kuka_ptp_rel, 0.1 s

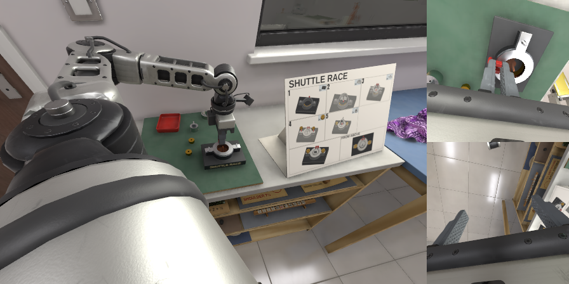R joints 144 37 -103 107 -43 98 -111, 318 -125 372, 0 0 -100, 0 100 0, 110. L joints 89 86 -99 119 -95 81 8, 339 377 68, 0 0 -100, -43 -90 0, 9. Torso joints 352. Base. Head 55 45. Camera 87 67 448, 41 58 -70, 82 -57 0

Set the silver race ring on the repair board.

L: PTP_REL {A1 0.44, A2 0.13, A3 0.54, A4 0.15, A5 0.49, A6 0.84, A7 -0.06}
L: GRIP(0.0)
